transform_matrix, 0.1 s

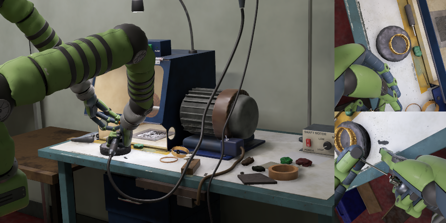R 698 74 90, -30 91 -28, 48 -11 -87, 0, tips 73 113 91, 22 34 57, 5 35 55. L 788 48 145, 52 -65 -55, -14 -70 70, 12, tips 15 -24 147, 22 -45 144, 6 -58 144. Camera -623 -1242 565, 78 60 -20, 60 -80 -4
right matrix: 0.827 0.478 -0.295 0.698 0.391 -0.114 0.913 0.074 0.403 -0.871 -0.281 0.090; gripper: 0.000; thumb: 0.073 0.113 0.091; index: 0.022 0.034 0.057; middle: 0.005 0.035 0.055
left matrix: 0.842 -0.142 0.520 0.788 0.285 -0.702 -0.652 0.048 0.458 0.697 -0.551 0.145; gripper: 0.012; thumb: 0.015 -0.024 0.147; index: 0.022 -0.045 0.144; middle: 0.006 -0.058 0.144

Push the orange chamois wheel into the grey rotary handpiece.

right matrix: 0.828 0.477 -0.295 0.698 0.392 -0.117 0.912 0.074 0.401 -0.871 -0.284 0.090; thumb: 0.073 0.112 0.091; index: 0.022 0.042 0.056; middle: 0.005 0.037 0.053
left matrix: 0.842 -0.143 0.520 0.786 0.284 -0.703 -0.652 0.048 0.458 0.697 -0.551 0.143; gripper: 0.008; thumb: 0.015 -0.027 0.147; index: 0.023 -0.045 0.143; middle: 0.006 -0.055 0.143
